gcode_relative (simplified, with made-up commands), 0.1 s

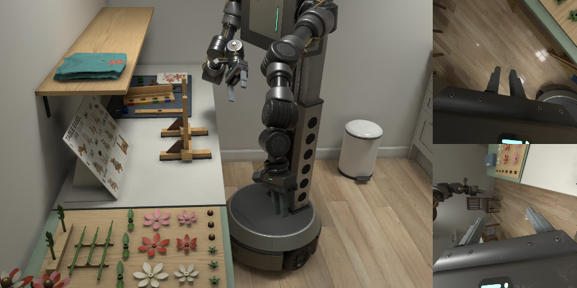R 365 145 1082, 44 74 -51, 12 -62 -78, 89. L 580 683 955, 4 32 -95, 3 -95 -32, 20. Base. Camera 1242 1373 1734, -46 -73 -51, -85 53 1

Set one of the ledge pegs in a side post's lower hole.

T1 G91 G1 X0.1 Y-5.3 Z-3.1 A-0.5 B-0.2 C0.0 S49.0
